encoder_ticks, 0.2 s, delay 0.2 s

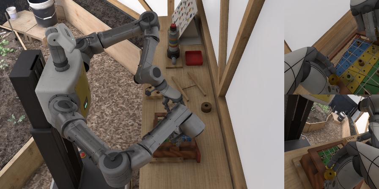R joints 75 69 -63 103 130 -80 -71, 563 -239 139, 0 0 -100, -48 88 0, 30, tips 15 28 134, 25 74 135, 7 74 135, -11 43 71. L joints 98 40 -92 125 54 -72 100, 564 -51 139, -1 -1 -100, -96 27 1, 30, tips 15 -27 134, 26 -74 135, 7 -74 135, -11 -44 71. Torso joints 646. Base. Camera 517 -1117 1268, -7 73 -69, 100 3 -7
2898,2836,1329,3217,3526,1139,1235,30,15,28,134,25,74,135,7,74,135,-11,43,71,3160,2503,1003,3472,2661,1229,3191,30,15,-27,134,26,-74,135,7,-74,135,-11,-44,71,646,0,0,2048

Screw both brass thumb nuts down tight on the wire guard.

2929,2742,1323,3136,3531,927,991,29,15,28,134,25,74,135,7,74,135,-11,43,71,3191,2403,1020,3423,2776,996,3495,30,15,-27,134,26,-73,135,7,-74,135,-11,-44,71,647,0,0,2048
